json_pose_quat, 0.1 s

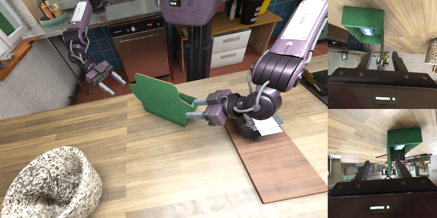R 578 -104 145, 2 83 -55, -100 2 0, 63. L 561 248 153, -2 -84 -54, 100 -2 0, 50. Base. Camera 874 376 566, -50 -41 -76, -51 85 -13
{"right": {"position": [0.578, -0.104, 0.145], "rotation": [0.339, -0.615, 0.630, 0.331], "gripper": 0.063}, "left": {"position": [0.561, 0.248, 0.153], "rotation": [0.336, 0.628, 0.614, -0.342], "gripper": 0.050}, "base": [0.000, 0.000, 0.000]}

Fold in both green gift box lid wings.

{"right": {"position": [0.607, -0.085, 0.144], "rotation": [0.341, -0.617, 0.626, 0.334]}, "left": {"position": [0.560, 0.224, 0.144], "rotation": [0.336, 0.627, 0.614, -0.341]}}
